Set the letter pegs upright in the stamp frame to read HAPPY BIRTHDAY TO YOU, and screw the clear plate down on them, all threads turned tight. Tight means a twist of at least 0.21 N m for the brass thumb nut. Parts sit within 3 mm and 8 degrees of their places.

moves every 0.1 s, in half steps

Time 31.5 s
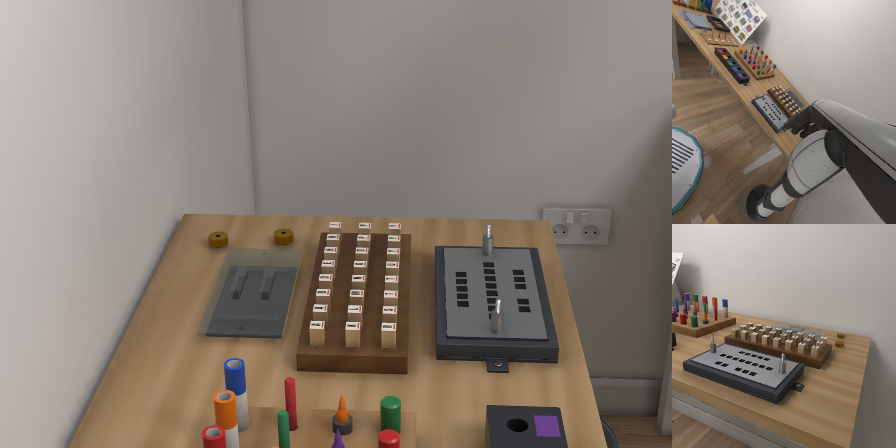C526 R633581547499600499404499471136t521485675i530648677m506649678r482650673l460647646e671517460

R499498498
Ri499500500m500498500
Ri497500500m500473498r500485502l500497502
Ri494500500m501437479r501441491l502469509
Ri493500499m502423446r502417458l509424494
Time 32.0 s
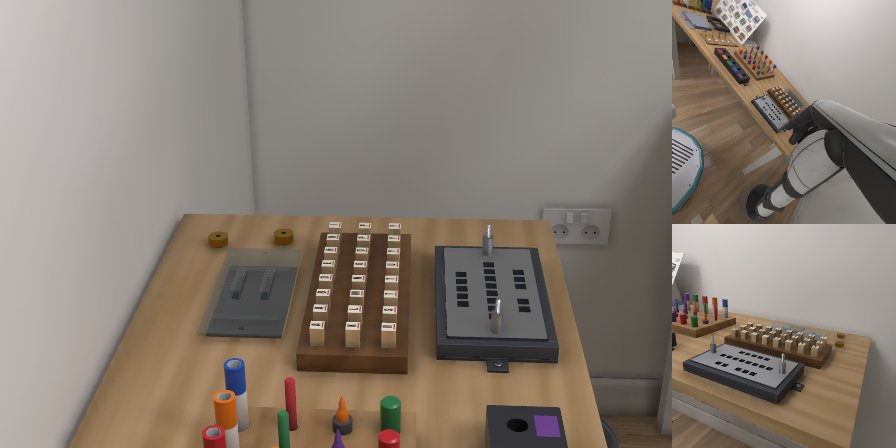C526 R633581547499600499404499471118t521485675i525648677m506599666r483607670l462625654e671517460

Rm503446439r503431425l510414454
Rm502478458r502469435l506446436
Rl501487452
Rm500499491r501500492l499502479
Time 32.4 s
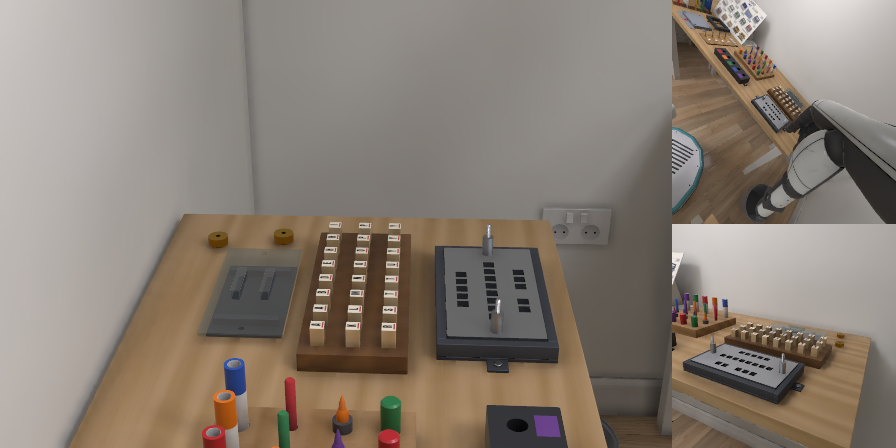C526 R633581547499600499404499471097t521484675i522643678m509562612r485557596l469555591e671517460

Rm500500493r501500497l501500495
Rl501500497 B504499500
Rl501500497 B516496500
Rl501501498 B531492499
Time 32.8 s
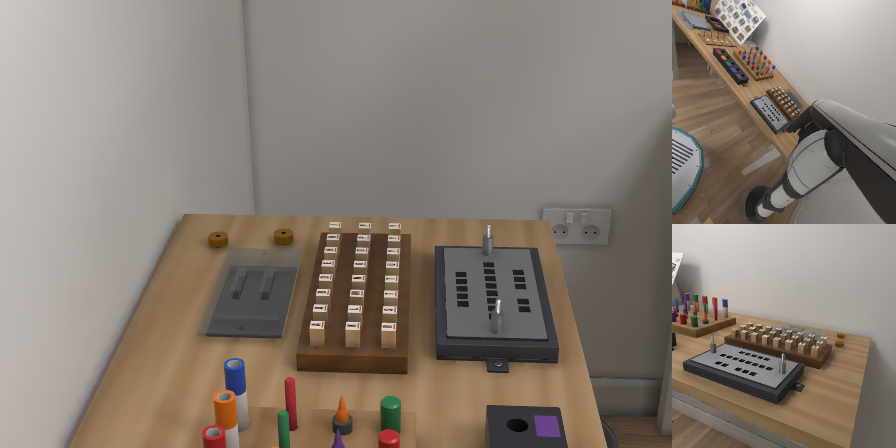C526 R629581547499600499404498471097t521484675i522643678m509562605r486557594l470555586e669517460

Rl501501498 B543488499
B551486499
B554485499
B553486498
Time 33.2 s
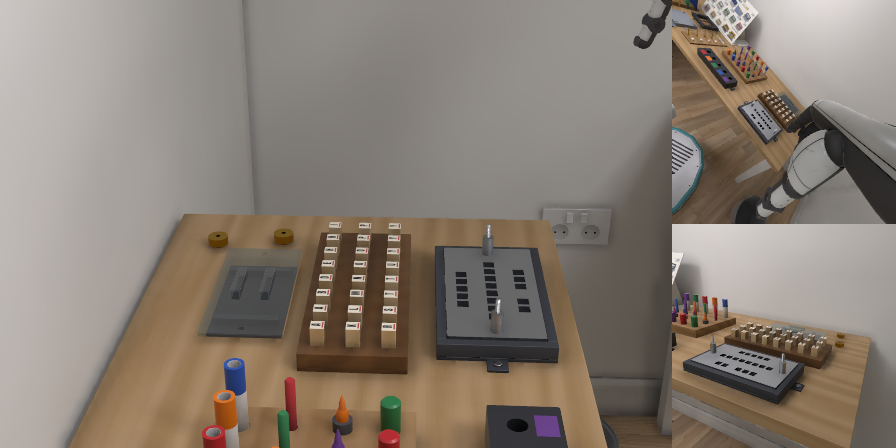C526 R605581547499600499404499471097t521484675i522643678m509562605r486557594l470556584e647517459

B545488499
B533492499
B519495500
hold
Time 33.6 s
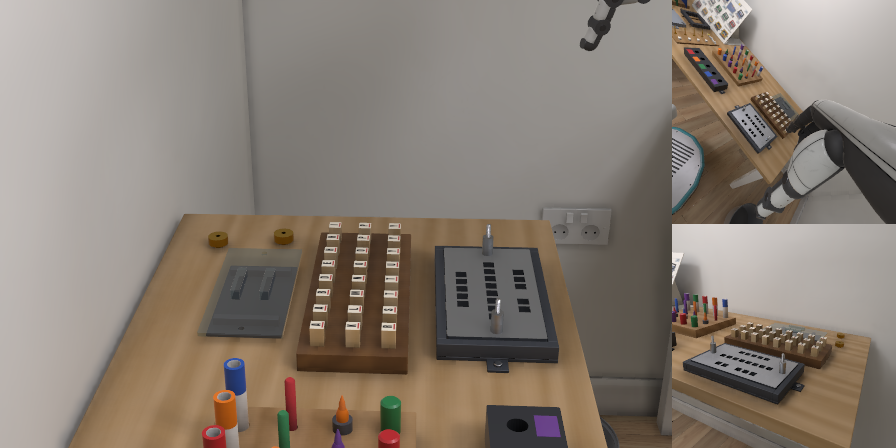C526 R592581546500600499404500472097t521484675i522643678m509562605r486557594l470556584e631517459

hold
hold
hold
R498500497
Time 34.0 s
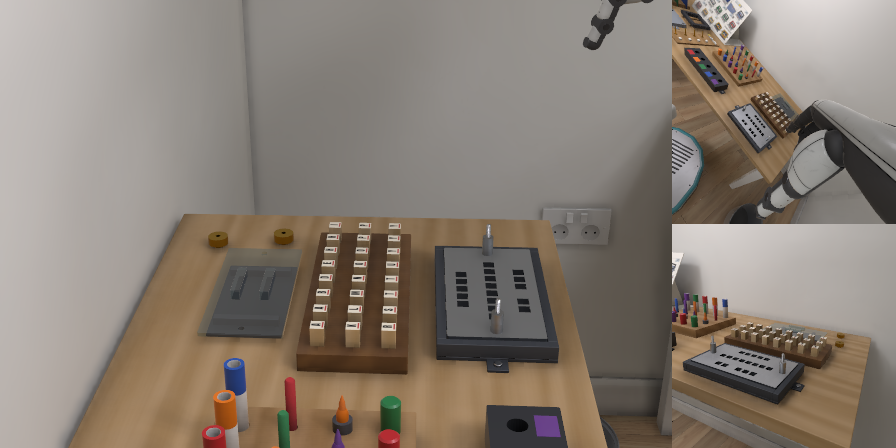C526 R593581546499600499404499472097t521484675i522643678m509562605r486557594l470556584e631517459

hold
hold
R487504498500504500500t500502501i499500500
R471512501500506500500t500507501i500494500
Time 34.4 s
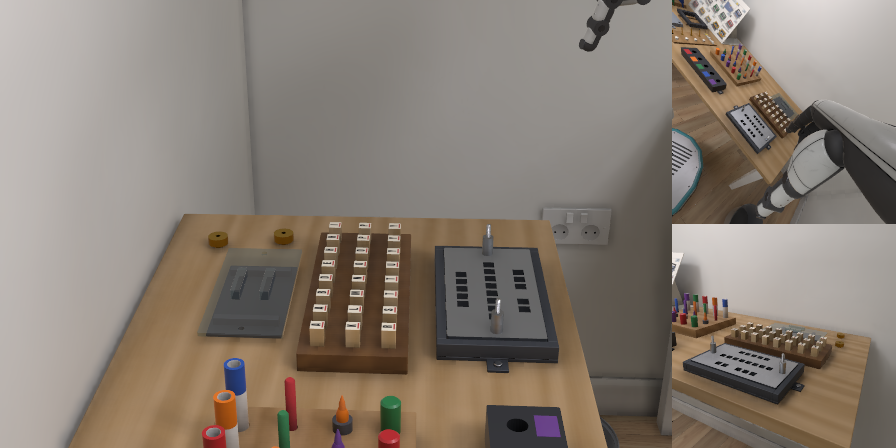C526 R592581546499600499404499473097t521485675i522643678m509562605r486557594l470556584e631517458

R449524505500508500500t500511501i500490500
R430534507502510499500t500514501i500489500
R412540509503510501500i500490500
R405542509503512501500i500489500
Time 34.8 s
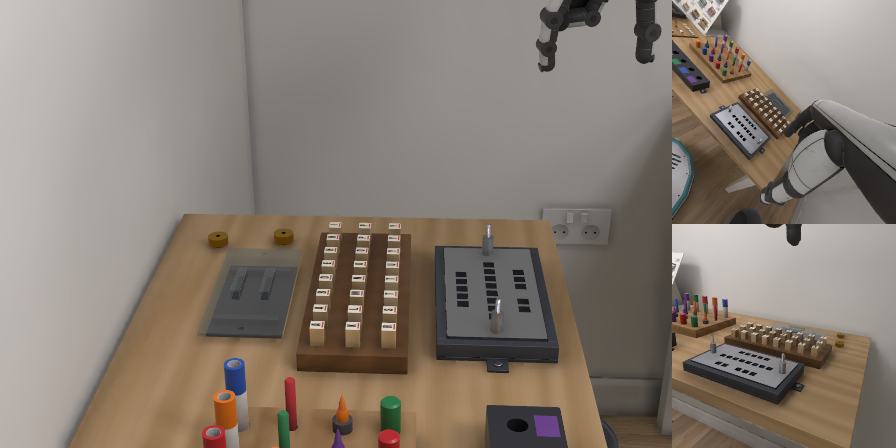C526 R576589549501600498402500480073t522501678i522628678m509562605r486557594l470556584e629518460

R403544510504514502500t500503498i500490499
R401546511504514502500t500508500i500490500
R401546511504514502500t500511500i500488500
R403546510503514505500t500511500i500488500
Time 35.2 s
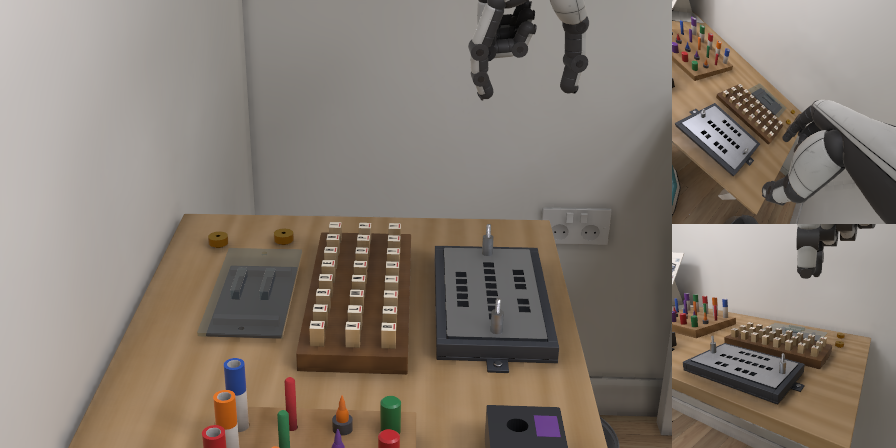C526 R557598551502600498401501489060t522508677i522615678m509562605r486557594l470556584e624519465

R403544510503514505500t500510500i500488500
R405544509504514502500t500510500i500488500
R405544509504512502500t500510500i500488500
R410540510505512504500t500510500i500488500
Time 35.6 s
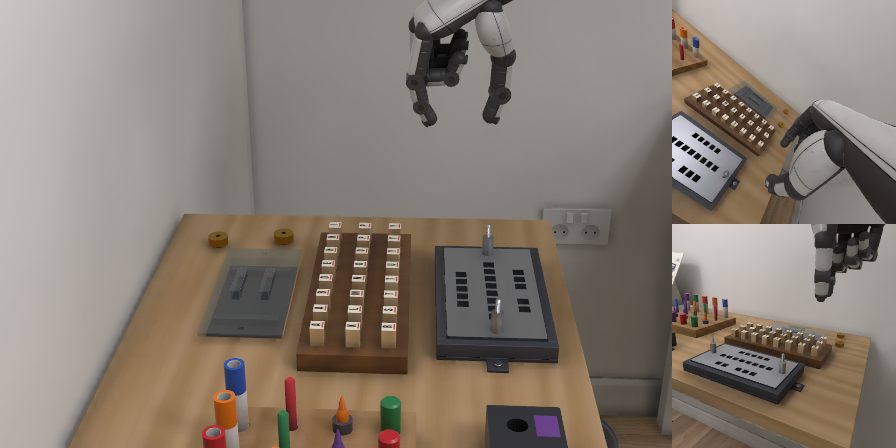C526 R534610554502600498400502500036t522522677i522598678m509562605r486557594l470556584e617522471

R424534509505512504500t500511500i500488500
R438526505505510504500t500511500i500494500
R457518503504508502500t500512500i500495500
R473510502502508503500t500512500
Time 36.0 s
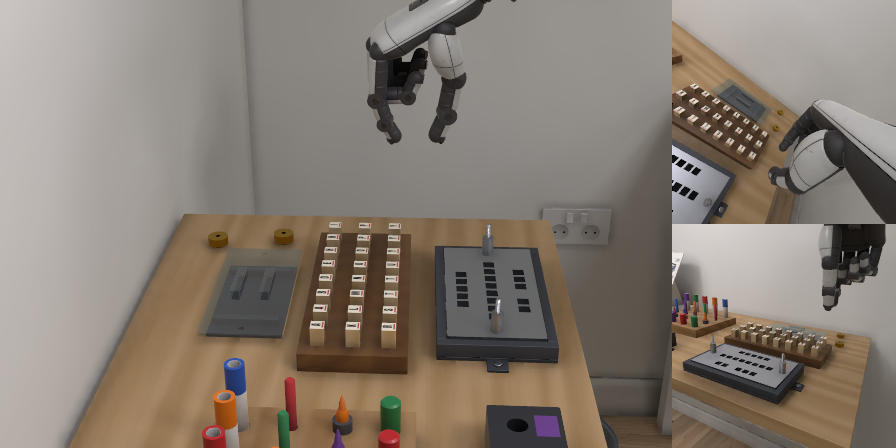C526 R522615555501600499400501507018t522536677i522589678m509562605r486557594l470556584e611525475

R488502500t500501499i500497499
Rt500507498i501491498m500500498r500501498l500500499
R502498499t499502500i499500500m500500501r499500500l500499500
Rm500500501r500500501
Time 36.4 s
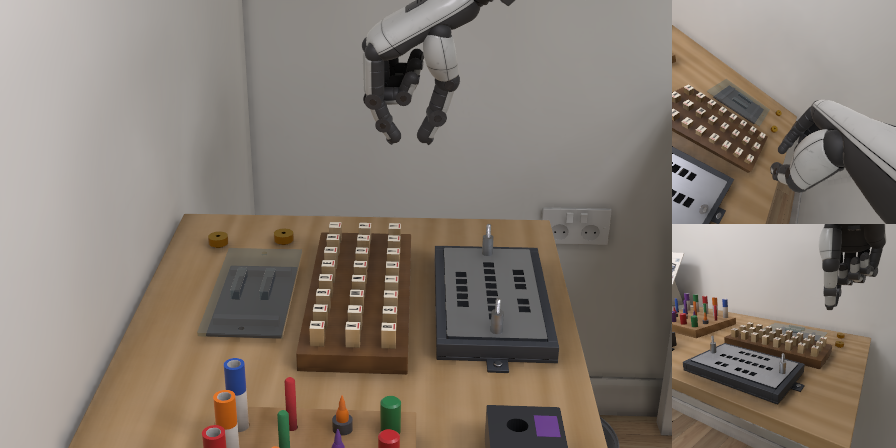C526 R521616555500600500400500509010t521542676i522585678m509562605r486557593l470555584e610525475

Rt500502501i499505501r500500501l500500501
Rt500503500
hold
R502496496
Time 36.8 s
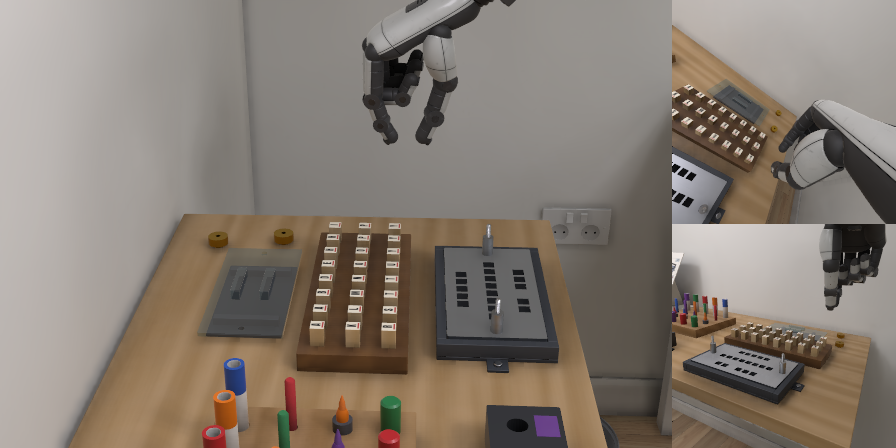C526 R521616555500600500400500509009t521545677i522588678m509562606r486557594l470555585e610525475

hold
hold
hold
R501504497
R501514497e500516500
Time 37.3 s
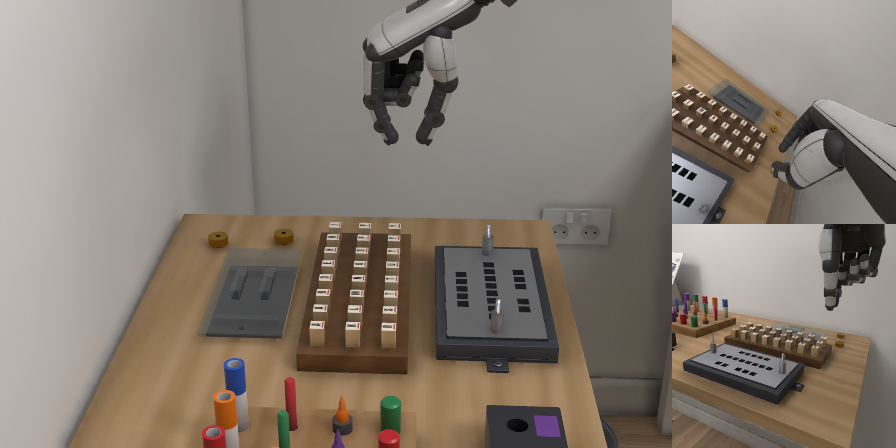C526 R521616555500600500400500509009t521545677i522588678m509562606r486557594l470555585e610525475

R501530497e502534499
R502544499e500544500
R502552499e498544501
R501548497e500542500
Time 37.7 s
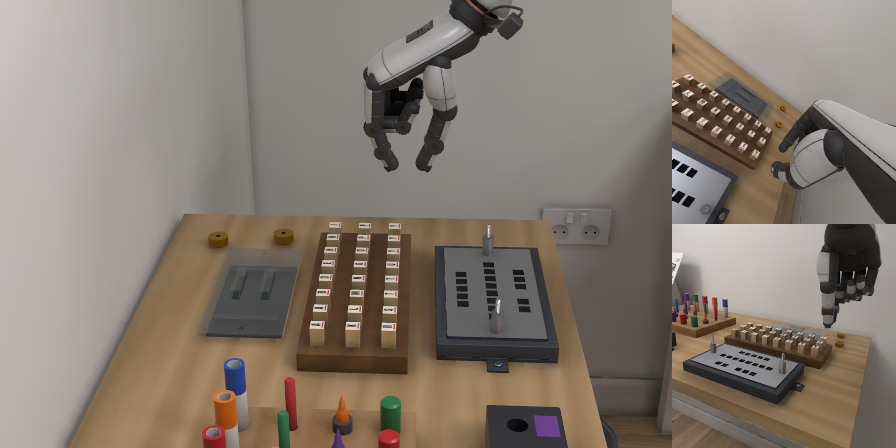C526 R521627555500600500400500509009t521545677i522588678m509562606r486557594l470555585e610534475

R501540497e500540500
R502536499e501538497
R502536499e500538500
R501534497e501538497
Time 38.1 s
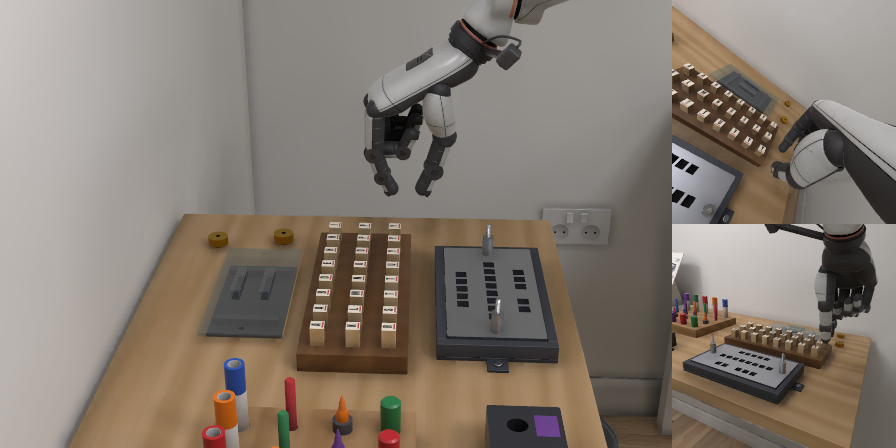C526 R521634555500600500400500509009t521545677i522588678m509562606r486557594l470555585e610542475

R501524497e502538496
hold
hold
hold
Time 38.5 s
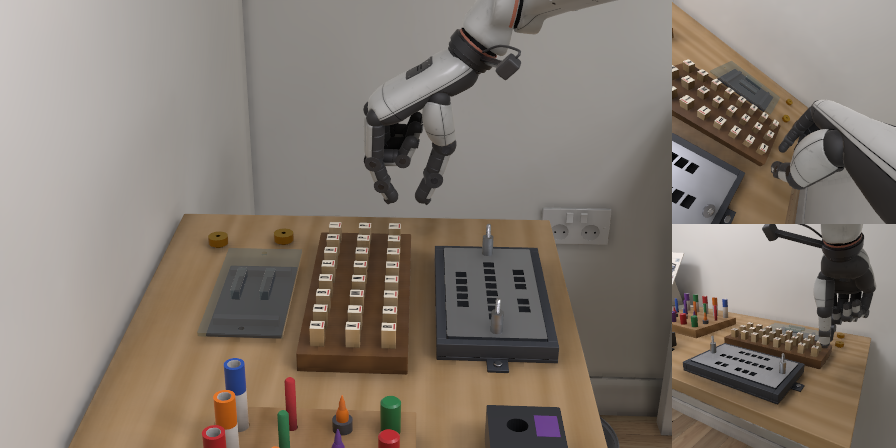C526 R521637555500600500400500509009t521545677i522588678m509562606r486557594l470555585e611547475

hold
Ri500501500
R500498496
R494496487
R490498476501500502500
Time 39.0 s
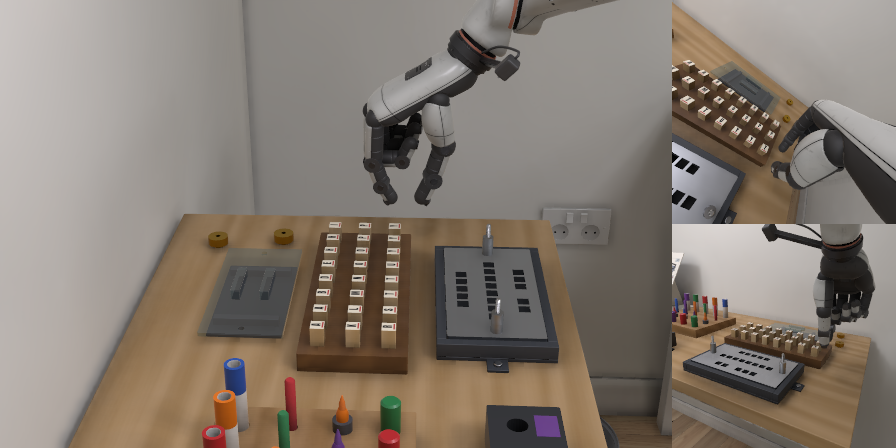C526 R521638555500600500400500509009t521545677i522588678m509562606r486557594l470555585e610547474

R486506466502502503500
R485516467501502506500
R492530479501500506500
R499538491501500506500
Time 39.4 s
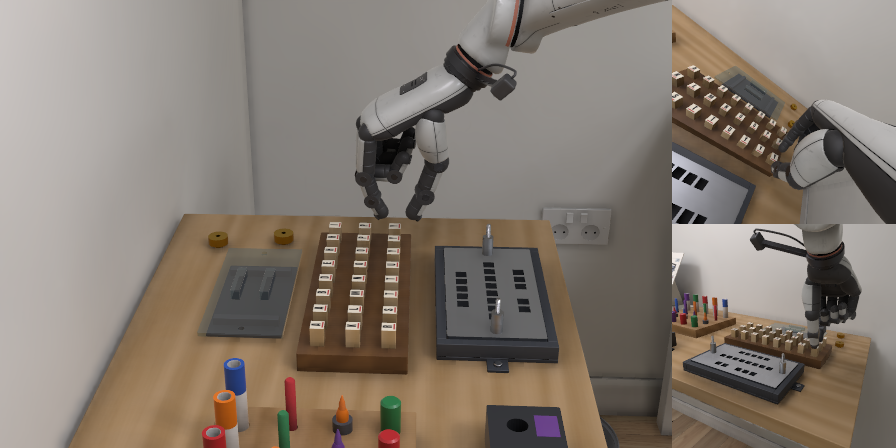C526 R518641548496600501401496509009t521545677i522588678m509562606r486557594l470555585e611545471

R502532496
R502520499499500503500
hold
hold
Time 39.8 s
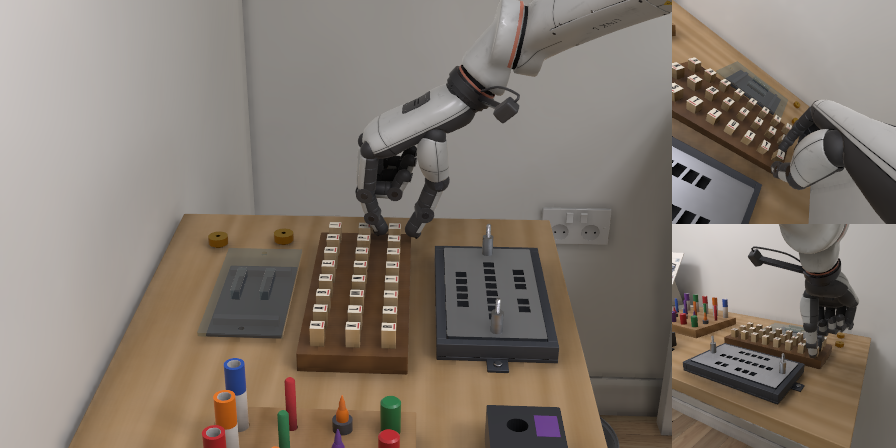C526 R518646548494600501401494510009t521545677i522588678m509562606r486557594l470555585e611546472

R501498497
hold
Rt500504500i500496500
Rt500505500i500495500
Ri500495500
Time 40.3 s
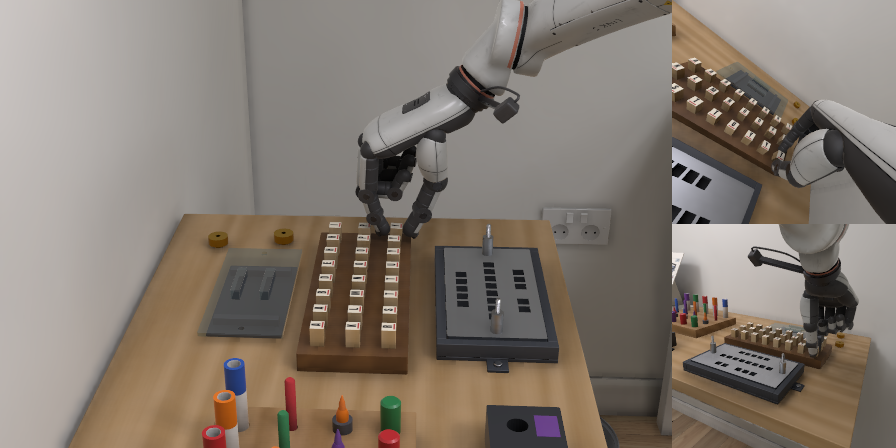C526 R518646548494600501401494510003t521548677i522584678m509562606r486557594l470555585e611546472

Rt500504500i501495500
Rt500502499i500497499
Rt500507498i501493497m500500497r500500497l501500497
Rt501511496i502488495m500499495r500500496l501501496
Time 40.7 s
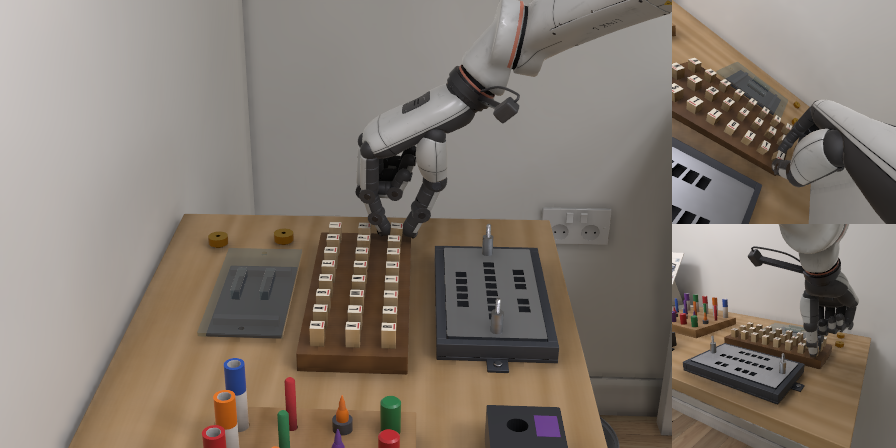C526 R518646548494600501401494510002t521549676i522582678m509562604r486557592l470556583e611546472

Rt501512496r500500496
R502494499i502489497m500500495r500500496l501501496
R502484499m500500495r500500496
R501468497t501511497r500500496l501501497
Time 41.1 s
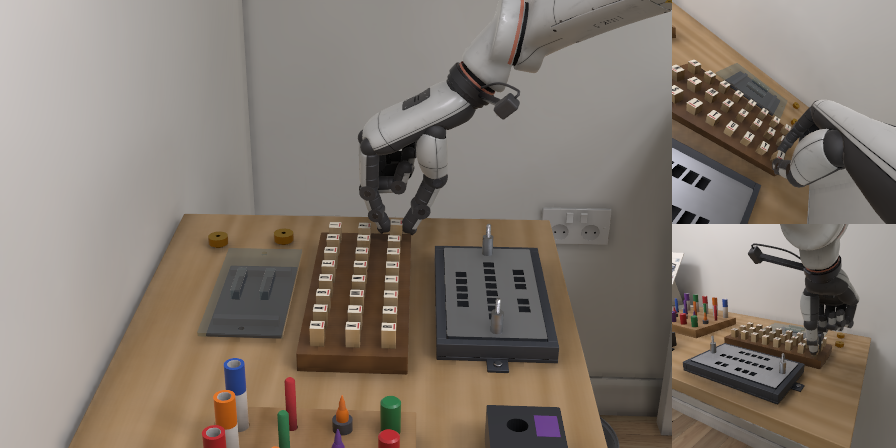C526 R518644548494600500401494510000t522550676i523582678m509562598r486557587l470557579e611546472

R502450496m500500496r500501496l500501497
R505442490m500500496r500501496l500501497
R513454476
R522470456m500500496r499501497l500501497
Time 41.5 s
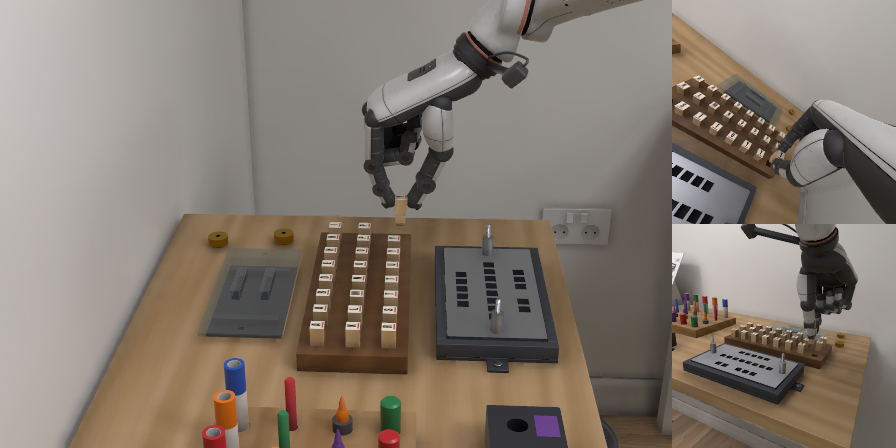C526 R519635546494600501401494510001t521550676i523582678m509562594r487558583l470558575e614543467

R532484434
R543492420m500501497r499502498l500501498
R549498419
R552500431m500502498r500502498
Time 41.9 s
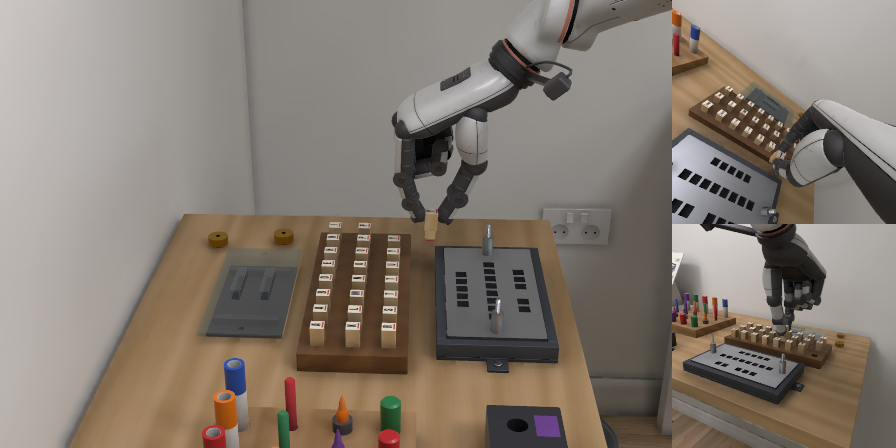C526 R529633529494600501401493510001t521550676i523582678m509563590r486560580l469559573e624539453

R551502453
R544510476
R527526491
R512536497
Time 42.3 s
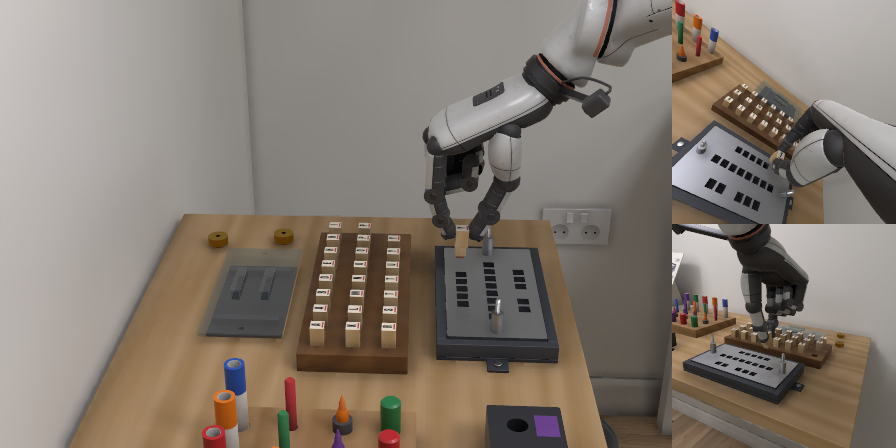C526 R536635524493600501401493510002t521550676i523582678m509564589r486560580l469559573e630538446

R504532500
R502520499
R500508500
hold
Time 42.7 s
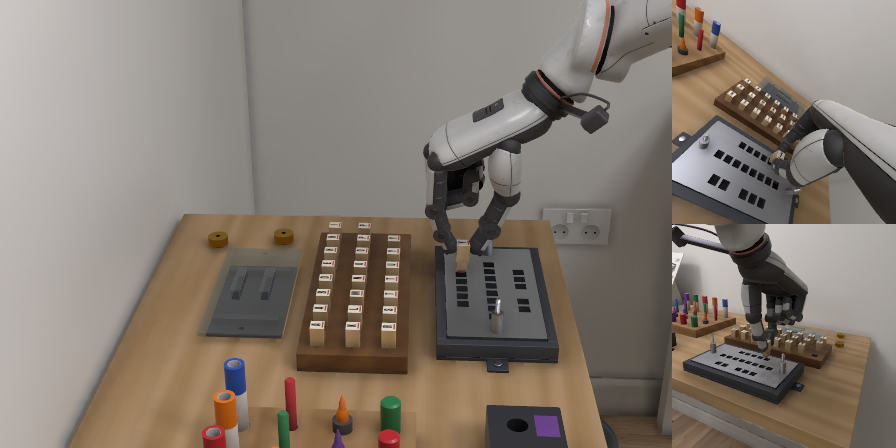C526 R537640524494600500401494510002t521550676i523582678m509564589r486560580l469559573e628538448

hold
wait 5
R499500498
R498504501501502497500t502511497r499501500
R498508501501502495500
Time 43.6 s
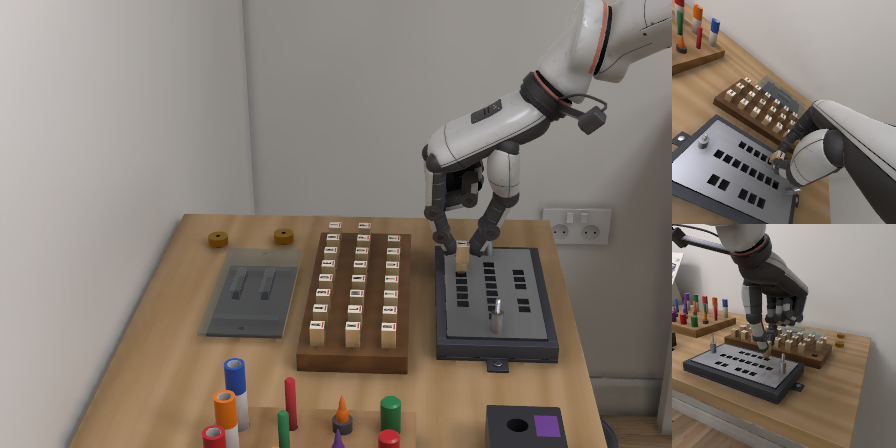C526 R537641524496600501401496510002t522550676i523582678m509564589r486561580l469559573e628538448

R498510501
R500510500
R502510499
R502510499
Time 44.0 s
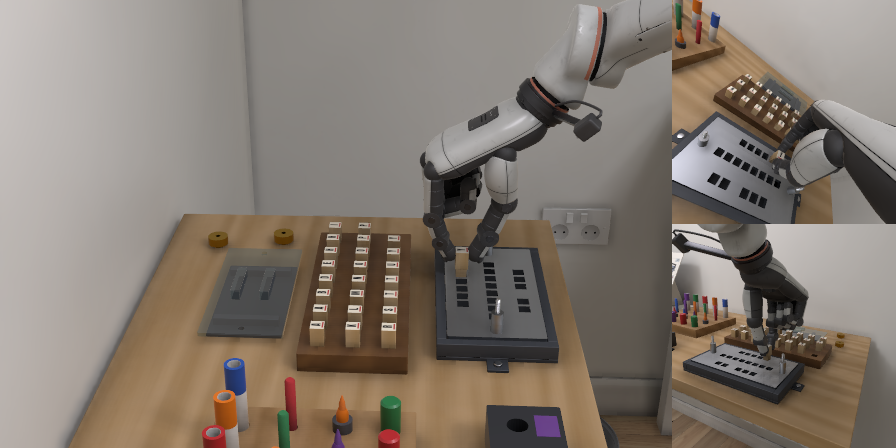C526 R537643524497600501401497510002t522550676i523582678m509564589r485561580l469559573e627538449

R502510499
R500508500
R500508500
R501508497
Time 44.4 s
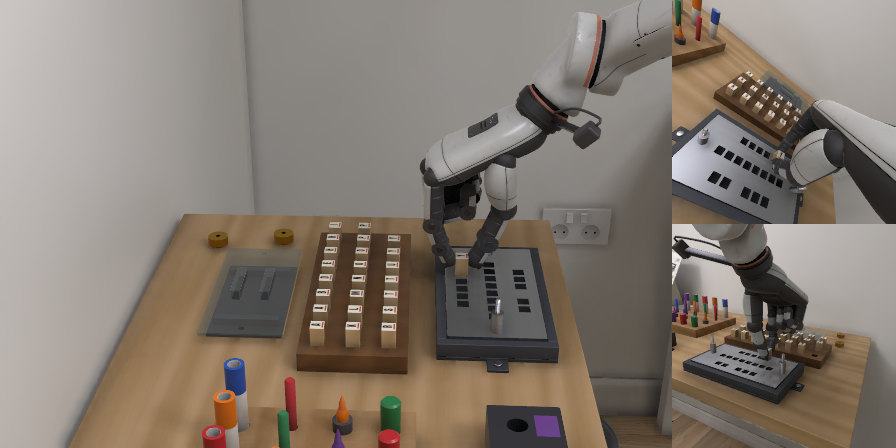C526 R537646524497600501401497510002t522550676i523582678m509564589r485561580l469559573e627538450

hold
hold
Rt502510497i501490496
R500500500t501504499i501495499
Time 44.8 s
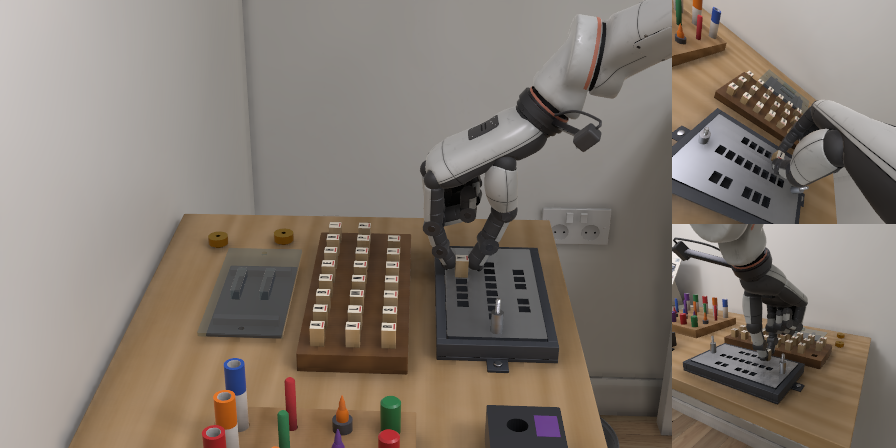C526 R537646524497600501401496510002t522550676i523582678m509564589r485561580l469559573e627538450

Rt500499500i500501500
Ri500501500
Rt500498500i500502500
Rt500498500i500502500
hold
Ri499502500m500499502r500499502l500499502
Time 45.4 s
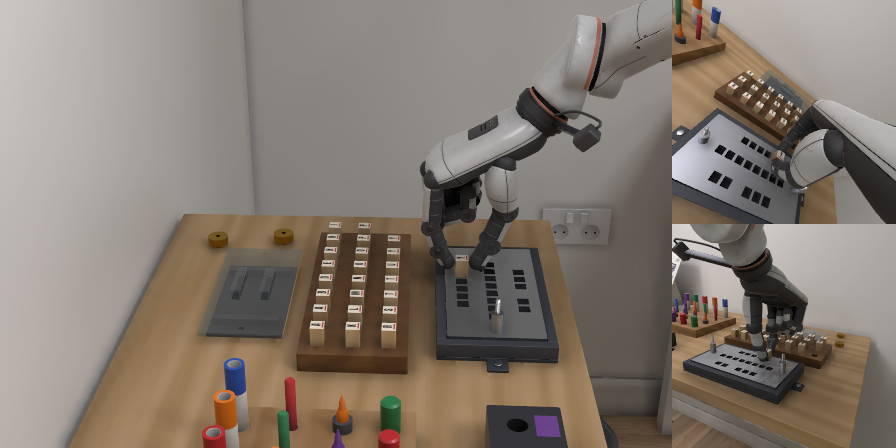C526 R537646524497600501401496510007t522547676i523585678m509564589r485561580l469559573e627538450

Rm500501505r500498506l500500504
Rm500500507r500498505l500499505
Rm500496508r500498509l501497507
Rm499498509l501497506
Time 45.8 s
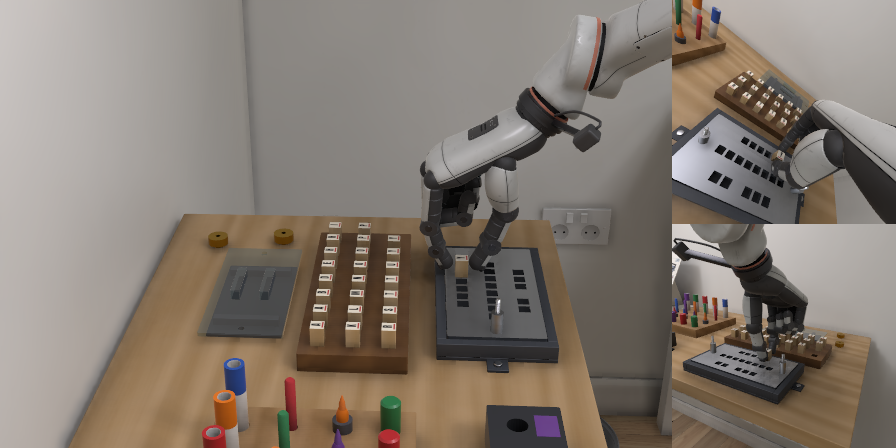C526 R537646524497600501401496510007t522547676i522587678m509564595r486559585l469558577e627538450

Rr500499507
Rm500502505r500500503l501500502
R502488499t500499501m500500503r500500502l501500502
R502474499
